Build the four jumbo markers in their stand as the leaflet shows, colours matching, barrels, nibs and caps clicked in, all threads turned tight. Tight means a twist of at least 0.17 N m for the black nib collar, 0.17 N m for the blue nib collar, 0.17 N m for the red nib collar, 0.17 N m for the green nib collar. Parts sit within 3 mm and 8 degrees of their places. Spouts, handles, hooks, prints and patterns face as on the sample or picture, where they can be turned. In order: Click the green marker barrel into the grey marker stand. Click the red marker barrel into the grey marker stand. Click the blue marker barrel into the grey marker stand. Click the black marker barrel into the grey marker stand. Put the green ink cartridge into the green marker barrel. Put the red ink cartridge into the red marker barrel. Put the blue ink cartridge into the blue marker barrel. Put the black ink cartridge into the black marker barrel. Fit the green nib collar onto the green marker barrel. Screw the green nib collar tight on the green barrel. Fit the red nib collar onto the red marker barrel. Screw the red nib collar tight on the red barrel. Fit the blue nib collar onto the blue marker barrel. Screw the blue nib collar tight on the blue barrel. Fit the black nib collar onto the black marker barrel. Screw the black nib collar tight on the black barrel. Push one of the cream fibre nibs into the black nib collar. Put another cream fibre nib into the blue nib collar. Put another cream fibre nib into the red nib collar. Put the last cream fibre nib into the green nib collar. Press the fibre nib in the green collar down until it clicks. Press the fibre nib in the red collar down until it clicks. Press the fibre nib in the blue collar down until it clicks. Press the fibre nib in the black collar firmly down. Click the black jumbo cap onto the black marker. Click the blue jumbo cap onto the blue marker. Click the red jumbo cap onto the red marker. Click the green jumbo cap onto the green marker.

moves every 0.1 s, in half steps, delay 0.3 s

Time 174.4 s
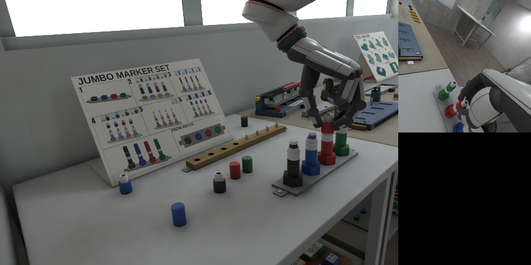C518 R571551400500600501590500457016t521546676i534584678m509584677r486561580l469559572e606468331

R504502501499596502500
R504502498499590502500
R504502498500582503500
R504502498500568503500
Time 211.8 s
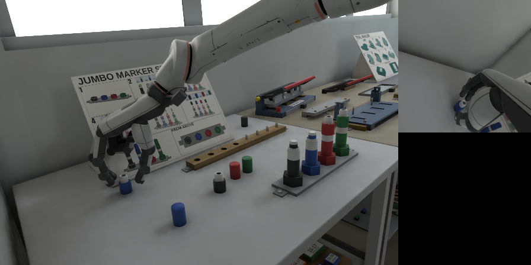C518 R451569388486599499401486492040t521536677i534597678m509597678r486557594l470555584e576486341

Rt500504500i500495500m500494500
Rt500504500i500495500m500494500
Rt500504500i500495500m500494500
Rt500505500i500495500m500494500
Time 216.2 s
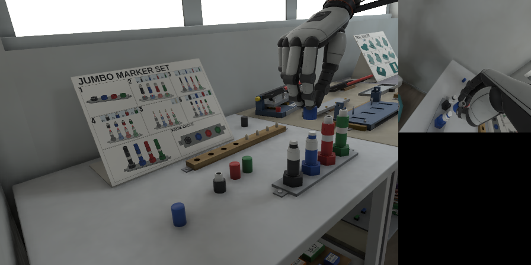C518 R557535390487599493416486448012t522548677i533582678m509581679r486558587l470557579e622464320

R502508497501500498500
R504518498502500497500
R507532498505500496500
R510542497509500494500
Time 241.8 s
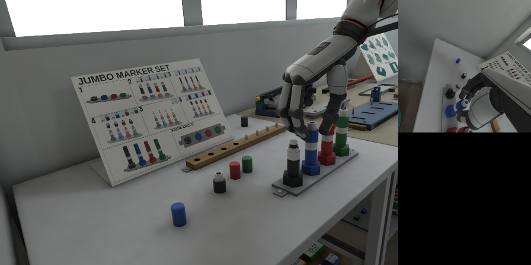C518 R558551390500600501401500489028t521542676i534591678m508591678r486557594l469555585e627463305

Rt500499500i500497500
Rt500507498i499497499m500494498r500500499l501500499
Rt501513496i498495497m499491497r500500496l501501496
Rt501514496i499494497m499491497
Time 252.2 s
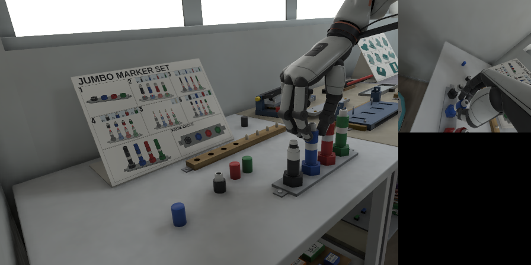C518 R558552390500600501403500474021t522545677i534587678m509588678r486557594l470555585e625463310

Ri498488496m499487494r500500496l501501496
R501498498500512500500r500500496l501501496
R501498498500528500500m500487495r500500496
R501498498500546500500t502526491i498488496m500486495r499501496l500501497
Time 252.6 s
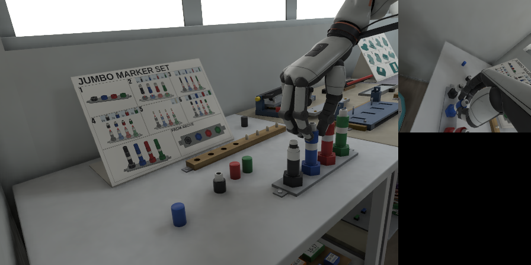C518 R558552390500600501403500474017t522548676i534585678m509586678r486557589l470556580e625463310

R501500498500562500500t503529489i497486495m499485494r499501496l500501497
R502500497502568501500t504533487i497484494m499483492r500501496l500501497
R502500497503562500500t504535486m499482492r500501497l500501497
R501500498503554500500t504534486i497483494r500502498
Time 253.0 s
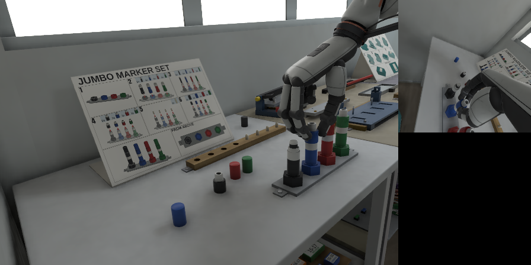C518 R558552390501600500400501500016t521548676i534585678m509586678r486557584l470557576e628463304

R501500498503548500500r499502498l500501499
R501500498503548500500
R501500498501546498500r499502499
R501500498501542498500
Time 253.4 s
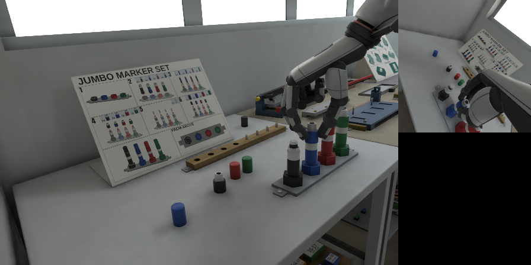C518 R558552390500600500410500544015t522549676i534585677m508586678r486559581l469559573e634465291

R501502498501542498500
R501502498501540498500
R501502498501540498500
R501502498501542498500
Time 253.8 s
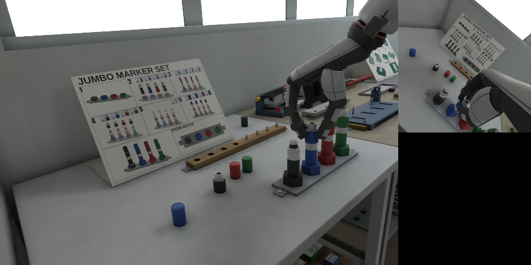C518 R558552389500600500434500575015t522549676i534585678m508586678r485561580l469559572e642467285

R501502498501546498500
R501502498498546499500
R500502500498548499500
R500502500500550497500
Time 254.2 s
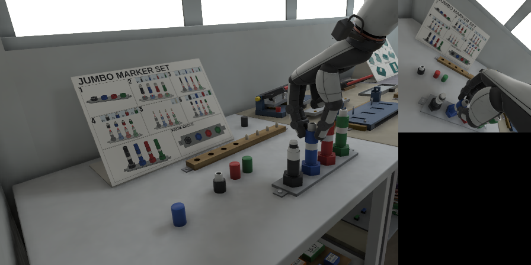C518 R558552389500600501457499590015t522549676i534585678m508586678r485561580l469559572e645467286

R500502500500564497500
R500502500500580497500
R499502502498590496500
R499502502497600498500
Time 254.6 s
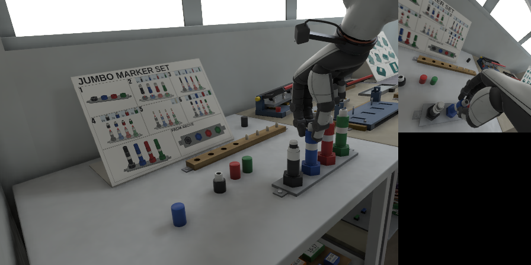C518 R557552389499600501502499600015t522549676i534585678m508586678r485561580l469559572e643465295

R499500502497602498500
R500500500497604498500
R500502500497604498500
R502502501497606498500
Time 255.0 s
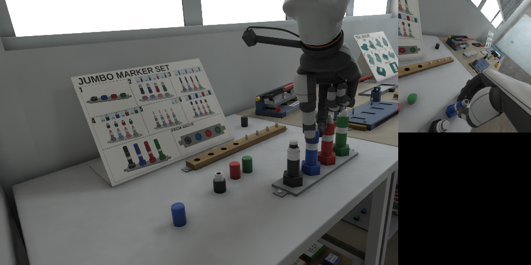C518 R557552390499600501568500573015t521549676i534585678m508586678r485561580l469559572e625463309

R502502501496604499500
R500502500496606499500
R500502500496594499500
R501502498496574502500t513533487m499479490
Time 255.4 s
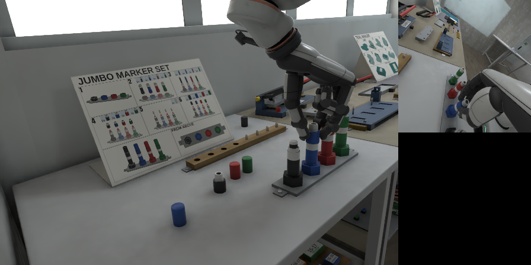C518 R557552390500600502599500512015t518549676i534584677m508587678r485561580l469559572e609465319

R500500497498548503500
Rt518533487i497488495m499478490
hold
R499500494t520533487m499477490
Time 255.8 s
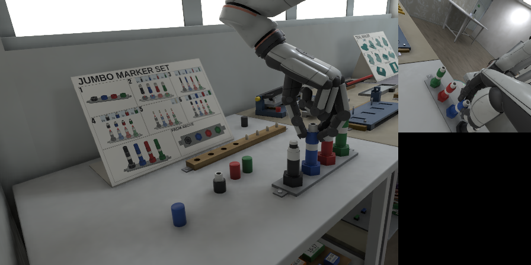C518 R558552391501600501586500450013t511550675i534581676m509589678r485561580l469559572e600470333

Rt518531489m498478491
R500500497t510516496i498495498m499489496
R500500500499504502500t499500500i499500500m499500500
Rt500499500i500501500m500501500
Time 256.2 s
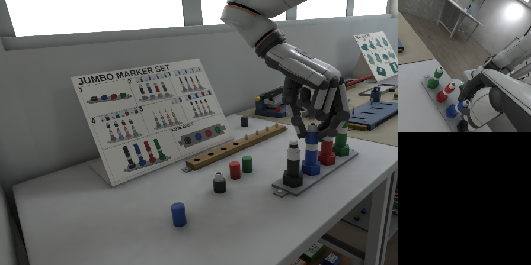C518 R558552391501600501586500449014t512549675i534581676m510589678r485561580l469559572e600470333

R501500498t501499500i500502500m500501500
Rt502499500i500502500m500502500
Rt501497500i500504500m500503500
R501500498499500502500t506492501i500509501m500505500r500498505l500500504
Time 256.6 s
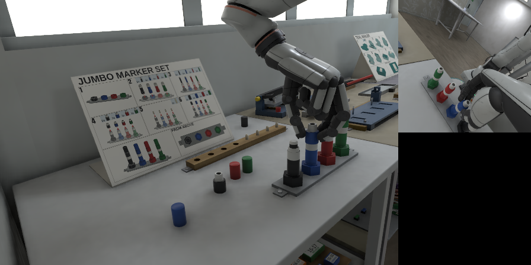C518 R558552391501600501585500448018t509547675i534582677m509591679r485561580l469559572e600471333

Rt508493501i500511501m500502499l500499505
Rt508498501i500505501m500498499r501496506l501497508
R501496498500496500500t505496501i500505501m500502500r500498507l501498505
R501490498500488500500t503495500i500505500m500504500r500499506
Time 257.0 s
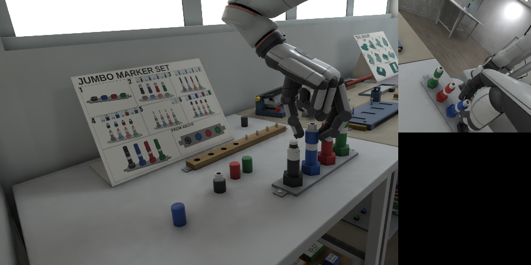C518 R558552391500600500585500448032t516540676i534592677m509595678r486559584l469559576e600471333

R501482498500472500500i500504500r500501505l500500502
R503474500500454500500r500500503l500500502
R502466497500440500500r500500502l501500502
R502458497500428500500
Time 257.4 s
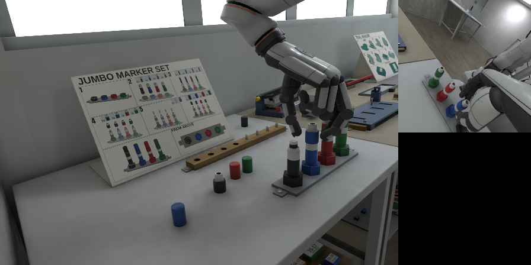C518 R557551391500600500589500454039t521536676i534597678m509597678r486557591l469557581e600470333

R489458494500424500500l501499501
R469462491503428500500l500499501
R451478488503430500500
R440496487500430500500
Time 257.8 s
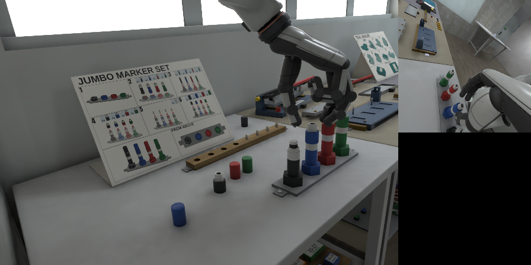C518 R557543390500600499600500501041t521535676i534598678m509598678r486557594l470556583e605467325

R437512487500430500500
R437518487500430503500
R438522486500430503500
R439524484502432504500
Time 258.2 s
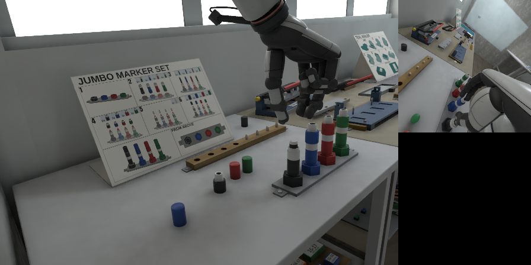C518 R545540388501600500585499553041t521535676i534598678m509598678r486557594l469555584e609465318

R438526486501432506500
R440526487499432504500
R441528488499430504500
R441528488499430504500
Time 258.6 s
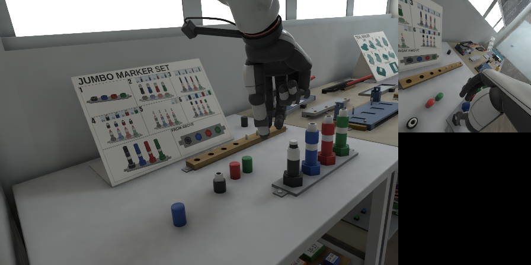C518 R529546385502600500540499592041t521535676i534598678m509598678r486557594l469555584e614464313

R442528487499430504500
R443530489499432504500
R449528491500438507500
R458526493500446507500
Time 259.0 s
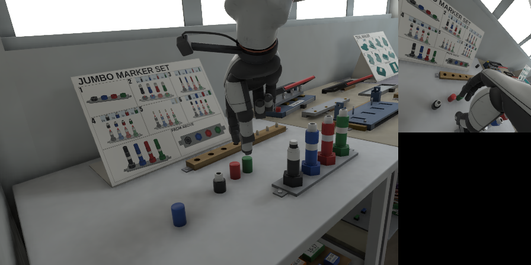C518 R516553382503600500486500599041t521535676i534598678m509598678r486557594l469555584e616463312

R471522496499460504500
R486516499499476504500
R496510499499488504500
hold
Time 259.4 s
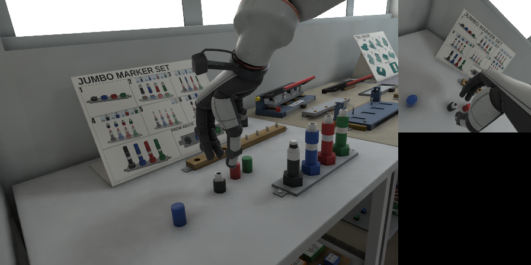C518 R506559380502600501447500585041t521535676i534598678m509598678r486557594l469555584e616464313

hold
R503498502499500502500
hold
R503502500
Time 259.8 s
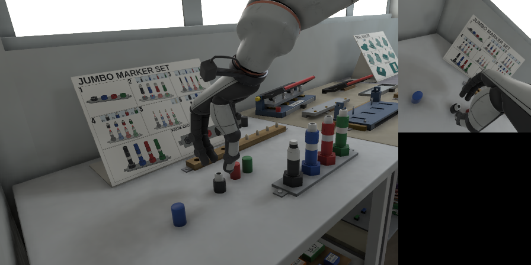C518 R505560380500600501443500582041t521535676i534598678m509598678r486557594l469555584e616463313

R503512500
R503524500
R503540500
R503548500
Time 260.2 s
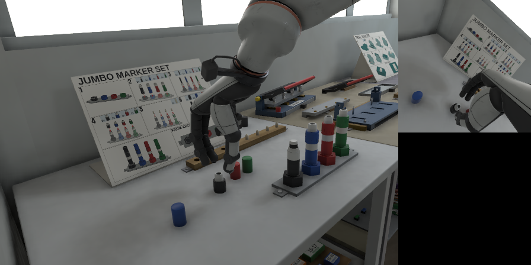C518 R505561380500600500442500582041t521535676i534598678m509598678r486557594l469555584e616463313

R502540501
R503526500
R503510500
hold
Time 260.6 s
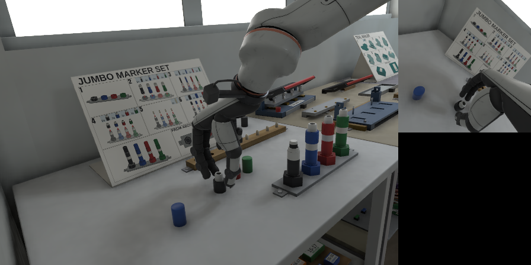C518 R505570380500600500442500582041t521535676i534598678m509598678r486557594l469555584e613464314

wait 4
R502496501
hold
hold
Rm499499500
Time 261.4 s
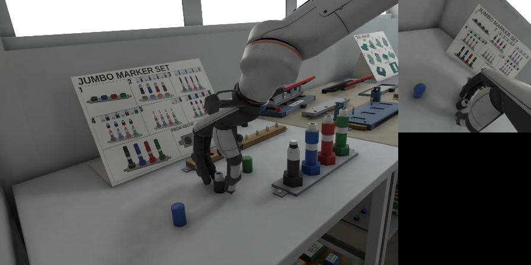C518 R505572380500600500442500582041t521535676i534598678m509598678r486557594l469555584e612464315

R503498500t500504500i500495500m499495500
Rm500495500
Ri500495500m500495500
Rt500503500i500495500m500495500
Ri500495500m500495500
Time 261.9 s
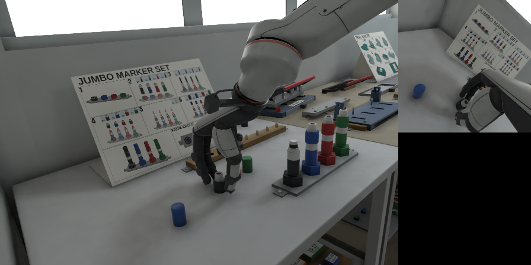C518 R505572380500600500442500582039t521536676i534597678m509596678r486557594l469555584e612464315

Rt500503500i500495500m500495500
Rt500503500i500495500m500495500
Rt500503500i500495500m500495500
Rt500504500i500495500m500495500
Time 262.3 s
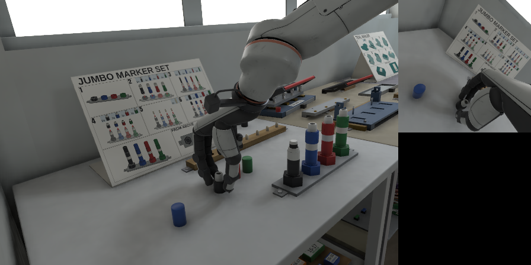C518 R505572380500600500442500582028t521540676i534589678m509589678r486557594l469555584e612464315

Rt500499500i500494500m500499500
Rt500505499i499498499m500498499
Rt501513497i498496498m500495497r500501496l501501497
Rt502519495i498495497m500493496r500500496l501501496
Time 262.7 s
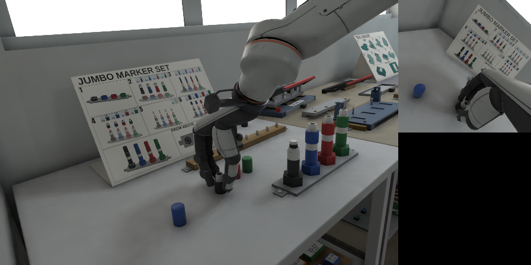C518 R505572380500600500442500582020t521542677i534583679m509583678r486557594l469555584e612464315

Ri499493497r500500496
Rt501517495i499491497m499491497r500500496l501501497
Ri499490497r500500496l501501497
Rt501517495r500501496l501501497
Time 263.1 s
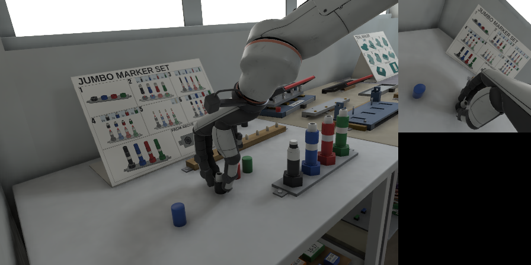C518 R505572380500600500442500582017t522544676i533584678m509583677r486557590l470556581e612464315

Rt501518495m500491496r500501496l500501497
Rt501519495r500501496l500501497
R503492500r499501496l500501497
R503482500l500501497
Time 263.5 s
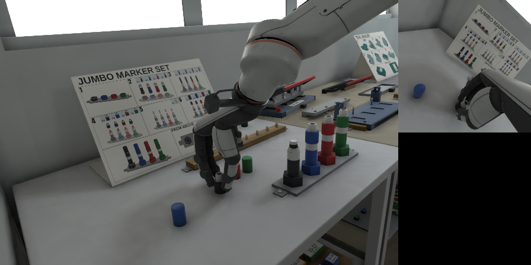C518 R505572380500600500442500582017t522544676i534583678m508582678r486557586l470558577e612464315

R504468501500492500500r499502498
R507456500500476500500
R510452500499466502500
R516458499499462502500i497490497r500502499
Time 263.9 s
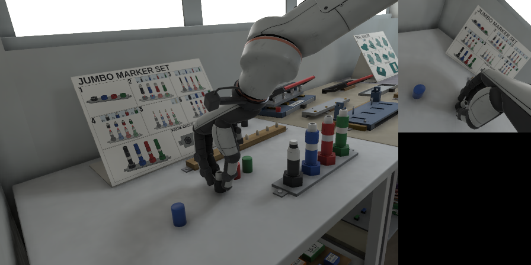C518 R505570380500600500442500581017t522544676i534583678m509583678r486559581l469559573e614464314

R517466500500462500500
R517466500500462500500
R518470499497462500500
R521474498497460500500
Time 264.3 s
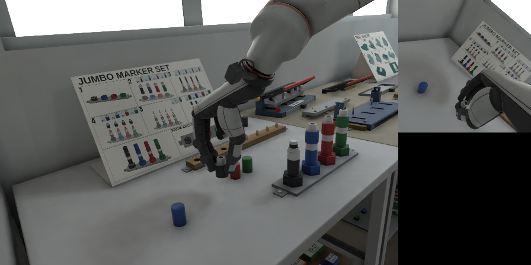C518 R507560380500600501423500564017t522544676i534583678m509583678r486561580l469559572e620463312

R523476500497460500500
R523476500499460502500
R526476499499456502500
R528476499498450499500
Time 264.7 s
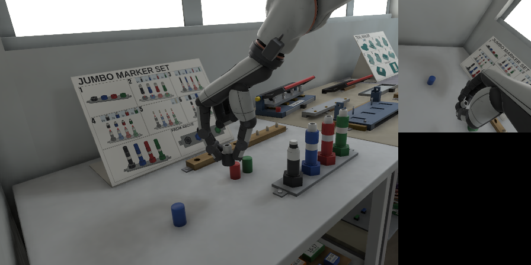C518 R510555380500600501409500542017t522544676i533583678m509583678r486561580l469559572e622463311

R530476500498448499500
R536478499496442499500
R541476499496436499500
R546476499497430498500
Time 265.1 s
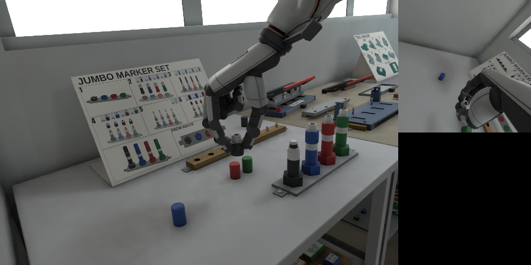C518 R516549380500600502400500504017t522544676i533583678m509583678r486561580l469559572e621463313

R551476499498424496500
R557474498498422496500
R560474497495424496500
R558478499496432495500
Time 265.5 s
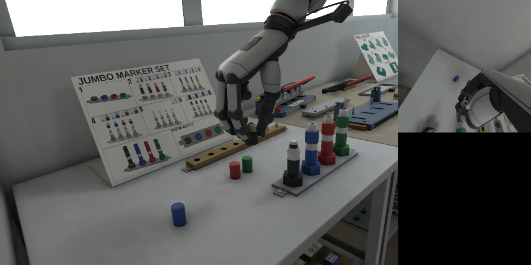C518 R525544380499600502411500454017t522544676i533583678m509583678r486561580l469559572e616464320

R553482500496446495500
R544488498495462494500
R531498499498476493500
R518504499498486493500
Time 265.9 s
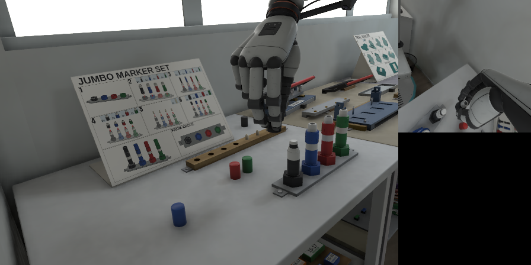C518 R537538379497600502448501415017t522544676i533583678m509583678r486561580l469559572e613466327

R510504497
hold
hold
hold
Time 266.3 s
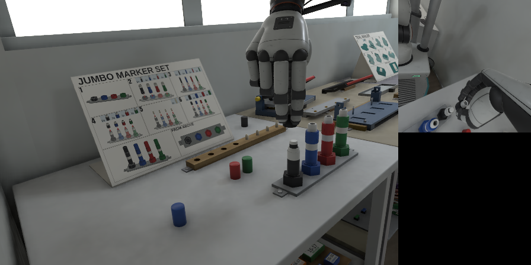C518 R543538379499600501463500407017t522544676i533583678m509583678r486561580l469559572e611466328

hold
R503508500
R504518501
R509534502
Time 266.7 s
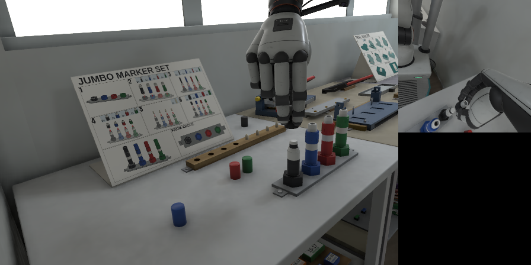C518 R543538379500600500462500407017t522544676i533583678m509583678r486561580l469559572e611467329

R510544500499500502500
R507540500
R504528501
R503520500
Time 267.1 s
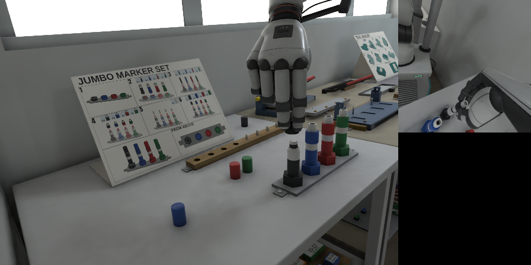C518 R544544379501600500462500407017t522544676i533583678m509583678r486561580l469559572e611467329

R501514498
hold
R503502500
hold
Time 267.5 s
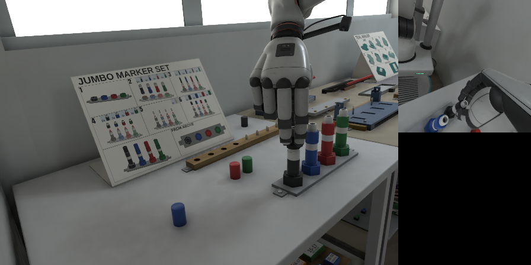C518 R544550379500600499462499407017t522544676i533583678m509583678r486561580l469559572e611467330

hold
R501502498500516500500
R502502501500536500500
R503502500500564500500
R503502500500588500500
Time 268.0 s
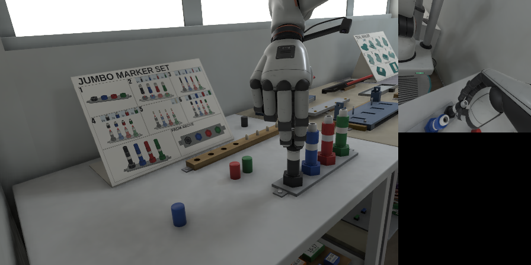C518 R544550379500600500462499407017t522544676i533583678m509582678r486561580l469559572e611467330

R503502500502596501500
R503502500503592502500
R503502500503586502500
R503502500503576502500
